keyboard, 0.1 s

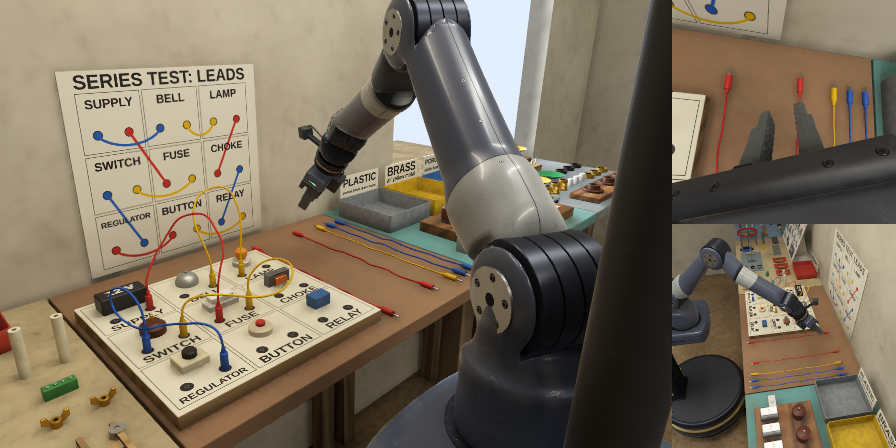R -63 343 1094, -39 78 49, 44 -31 84, 24. Base. Camera 467, 0 34 94, 100 0 0

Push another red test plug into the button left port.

> d1 f16 w16 k2 e4 j5
